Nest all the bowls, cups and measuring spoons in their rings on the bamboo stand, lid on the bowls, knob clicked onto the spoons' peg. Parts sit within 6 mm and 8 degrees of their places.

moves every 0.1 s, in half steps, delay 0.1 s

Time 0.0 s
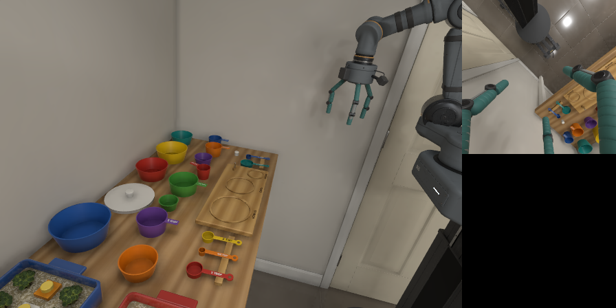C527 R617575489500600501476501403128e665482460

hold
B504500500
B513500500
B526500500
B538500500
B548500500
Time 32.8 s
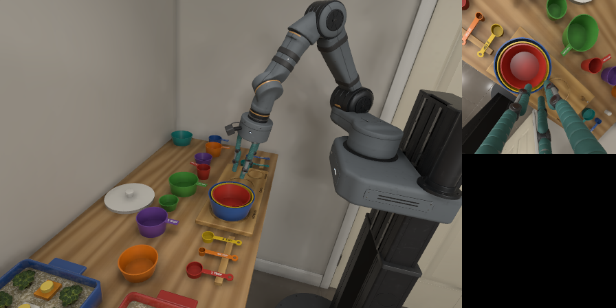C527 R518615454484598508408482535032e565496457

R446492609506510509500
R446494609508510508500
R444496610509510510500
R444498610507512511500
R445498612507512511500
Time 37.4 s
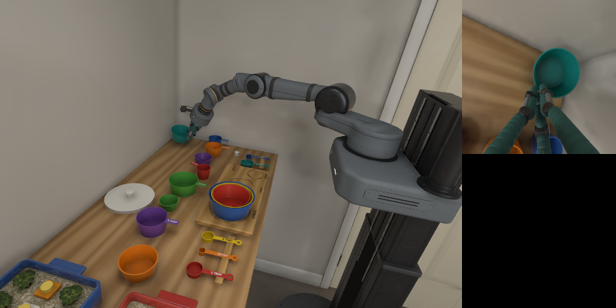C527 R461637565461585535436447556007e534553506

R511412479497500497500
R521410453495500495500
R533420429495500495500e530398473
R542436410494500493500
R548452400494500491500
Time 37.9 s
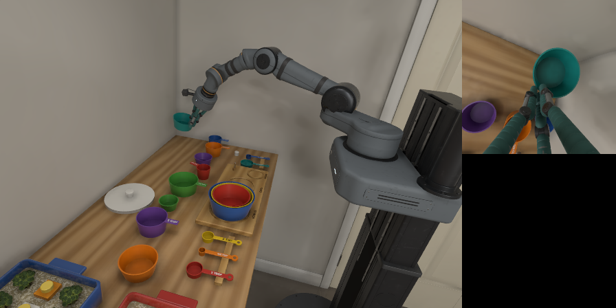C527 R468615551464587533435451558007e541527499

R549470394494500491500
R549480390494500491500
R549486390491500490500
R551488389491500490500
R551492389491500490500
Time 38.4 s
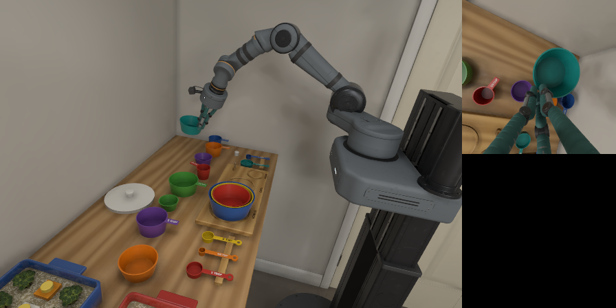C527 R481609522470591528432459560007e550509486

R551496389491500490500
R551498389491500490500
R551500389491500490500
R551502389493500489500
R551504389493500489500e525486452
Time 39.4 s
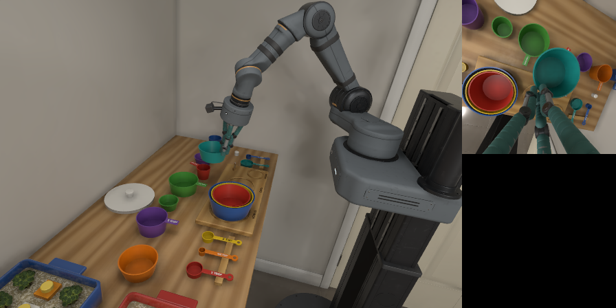C527 R507609462483597515427477564007e562497459

R551508389494502491500
R551510389494502493500
R549512394494500493500
R543514406
R535514422495500495500
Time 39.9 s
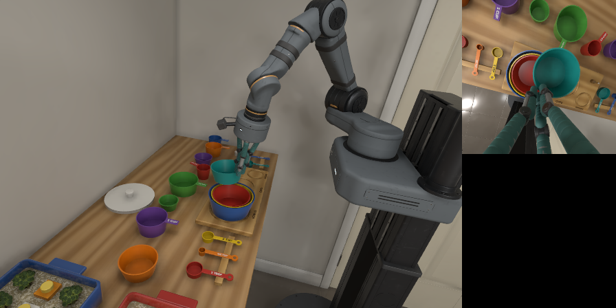C527 R520612434489599511426484566007e564496445

R524516448
R515516469
R507510486
hold
hold
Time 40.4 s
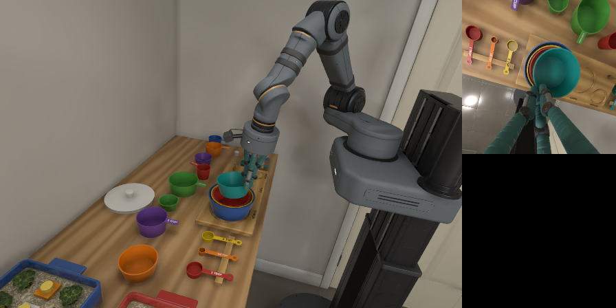C527 R524615426490599509426487566007e563497441

hold
hold
R498514499
R498530499
R498542499
R498544501500500500500
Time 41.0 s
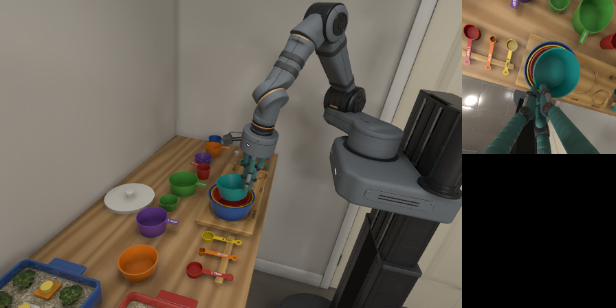C527 R524619426491599510426487566007e561501439

R500538500
R500530500
R500522500
R500516500
hold
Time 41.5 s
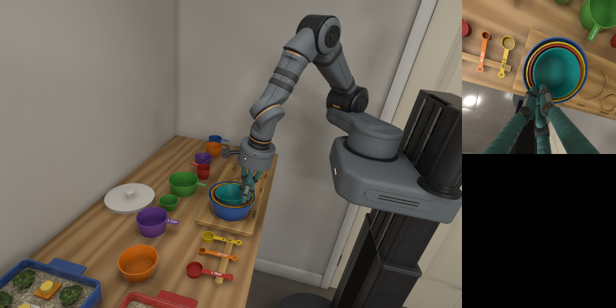C527 R524628426491599510426487566007e559507437

hold
hold
hold
R500496500500500500515
R500492500
hold
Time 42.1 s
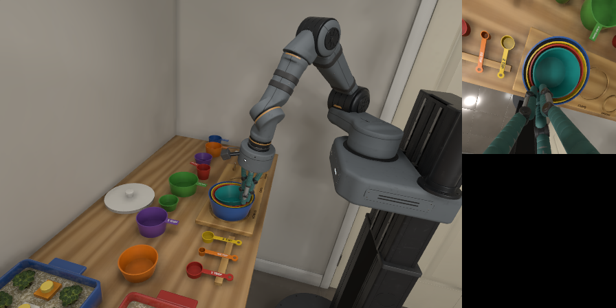C527 R524628426491599509426487566009e559507437

hold
R500500500
hold
hold
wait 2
R499482498500498500500
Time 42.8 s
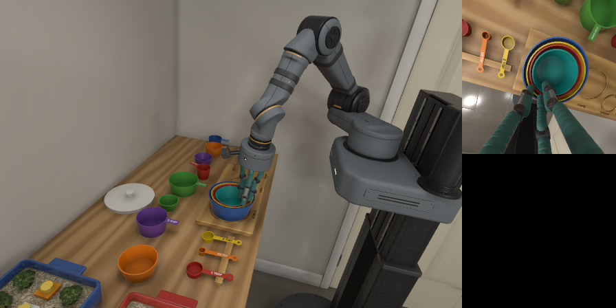C527 R524628426491599509426487566022e559506437

R496464493500494500510
R480456478500488500500
R461458461500482500500
R437468440498472501500
R421480428498462501500
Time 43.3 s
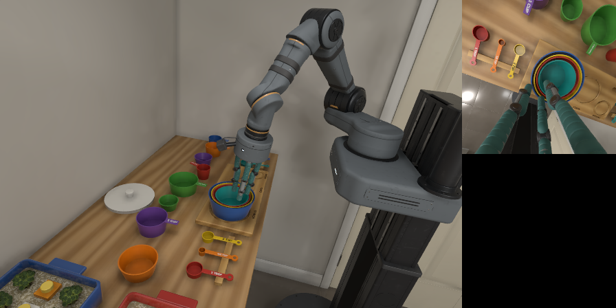C527 R515617417489599507417487554032e557502436

R416490423499456502500
R414496424497452505500
R414500425498450507500
R414506425498450509500
R414514424498450509500
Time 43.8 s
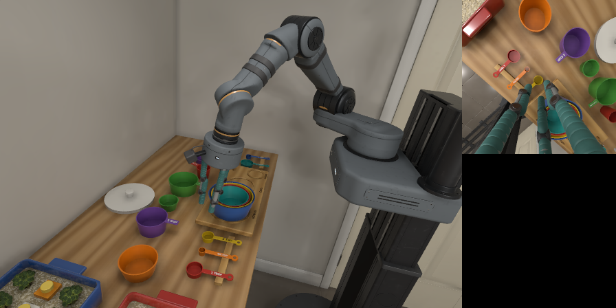C527 R492616397484599500402485513032e542510425

R414520425498452509500
R418534431501454510500
R426548439501458510500
R443560455500468508500
R462564473498476509500
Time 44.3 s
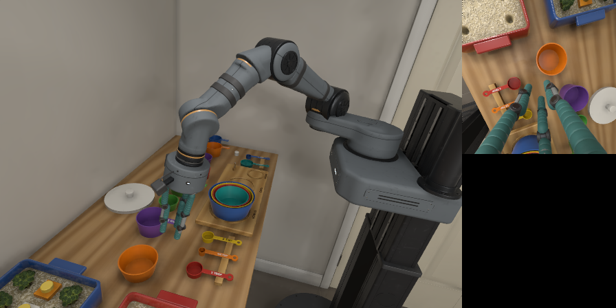C527 R472627379480598494406479474032e528524413

R478554487498484507500
R489536499499492504500
R496518501e501518504
hold
hold
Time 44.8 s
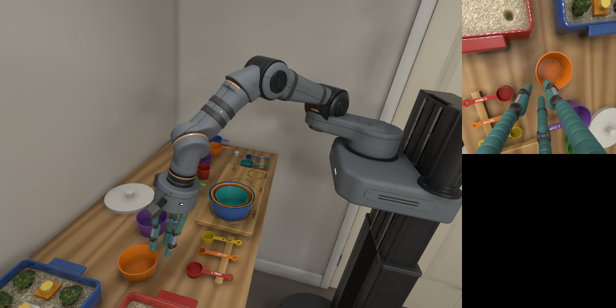C527 R469635378478597492409477467032e526531411

hold
hold
R492514500
R485528500
R487530499
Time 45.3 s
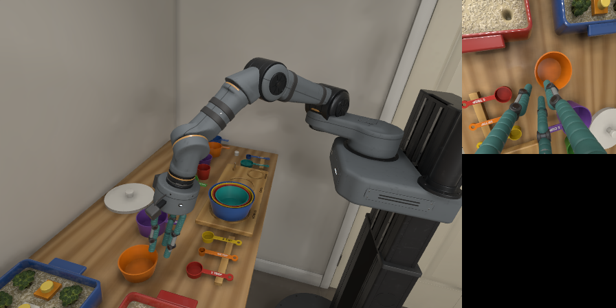C527 R467638378478597492409477467032e524534411

R491522498500500500468
R496512499
R498506501
R500502500
hold
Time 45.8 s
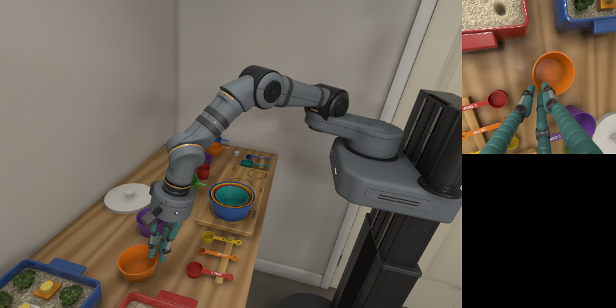C527 R466642378478597492409477467010e523537410

hold
R500500500
hold
hold
R500480500
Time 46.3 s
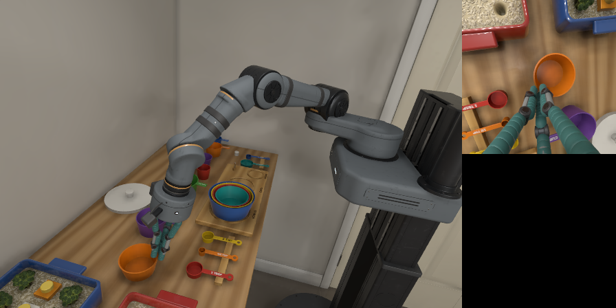C527 R466642377478597492409477467007e523537410

R500458500
R505430505
R514410513501500498500
R529404530501500496500
R546412548503500495500
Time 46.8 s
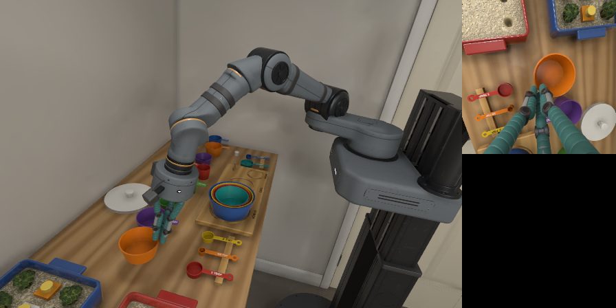C527 R469623380479597492408477467007e528522415

R563432566502500493500
R572452578502500493500
R578470585502500493500
R583482588504500493500
R585492587504500491500
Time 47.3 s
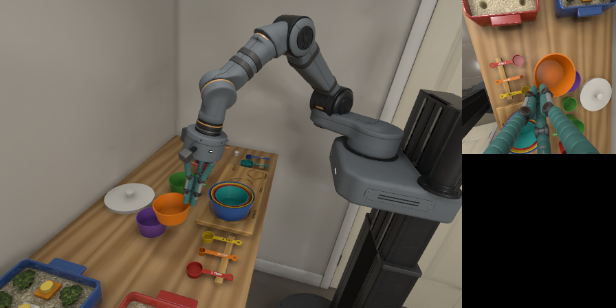C527 R489610401483598494408482466007e543505431

R585498587504500491500
R583502588
R584506590502500493500e556478554
R583508588502500493500
R580510584502500493500
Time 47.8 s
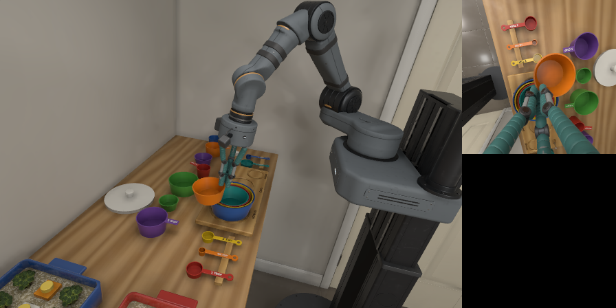C527 R511611425488599496407487466007e559497446

R571514574502502493500
R560518561
R540520541
R523518523501500498500
R509512510
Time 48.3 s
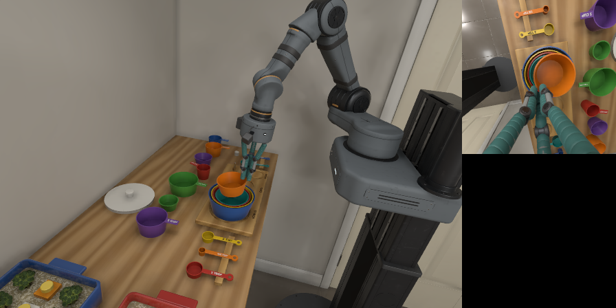C527 R525616439491600497406490467007e565495453

hold
hold
hold
hold
R500514500
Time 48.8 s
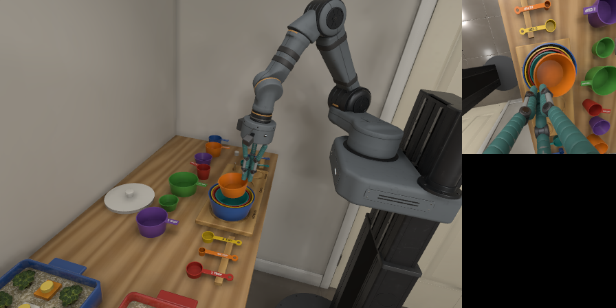C527 R525616439491600497406491466007e565495453

R499528502
R499540504
R501542502
R502536499
R500526500
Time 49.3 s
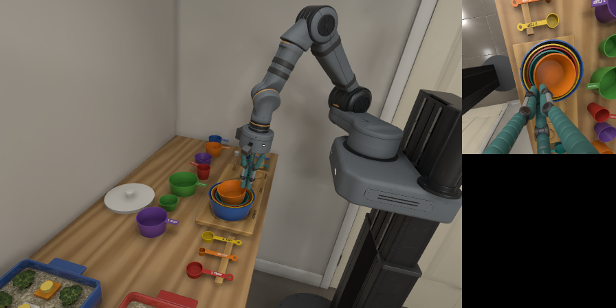C527 R525626440492600497406491467007e559501451

R500520500
R500514500
hold
R500502500
hold
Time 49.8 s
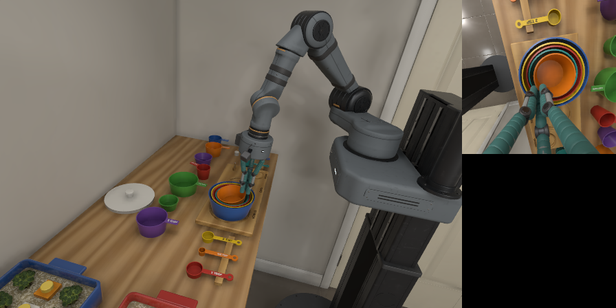C527 R525630440491600497406491466007e557503450

hold
R500494500500500500515
R500490500
hold
hold
hold
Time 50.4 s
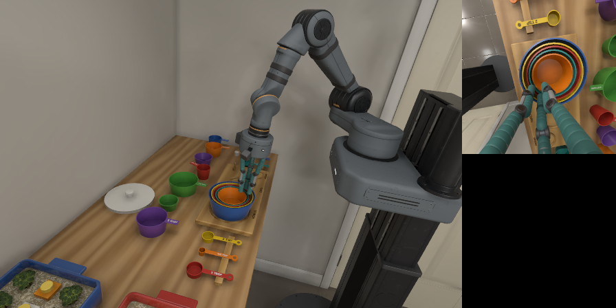C527 R525628440491600497406491466022e558503451

hold
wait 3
R499486504500502500500
R495472512500504500510
R485468539500510500500
R472472567502516501500
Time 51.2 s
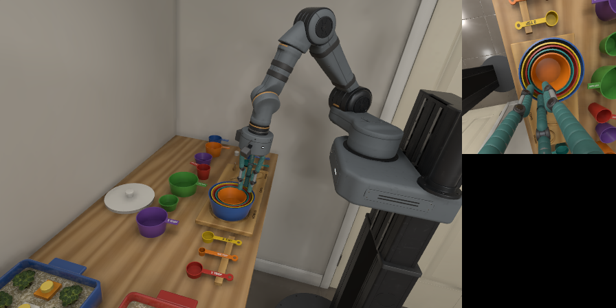C527 R525624442491600498406491468024e560500454

R461478593503526503500
R454484607503534503500
R454486614503538505500
R452490616503542505500
R452494616504544507500e495518553
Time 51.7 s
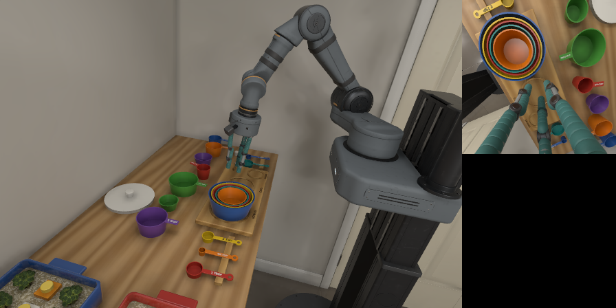C527 R514619469488599502401488497032e559500469

R450498615504546509500
R452502614503546510500
R449510613503544510500
R449526611503540510500
R452542602503536510500
